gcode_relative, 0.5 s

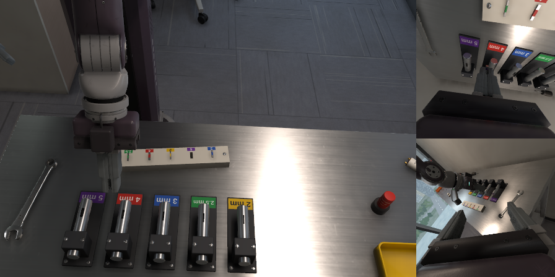R 358 -84 984, 53 75 -39, 65 -65 -38, 94. L 491 140 885, 50 1 -87, -3 100 0, 4. Camera 803 285 1443, -60 3 -80, -2 100 5

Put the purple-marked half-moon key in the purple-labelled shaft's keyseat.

T1 G91 G1 X0.1 Y-1.0 Z-0.1
T2 G91 G1 X34.0 Y-44.3 Z-8.3 A-0.1 B0.2 C-1.3 S0.0
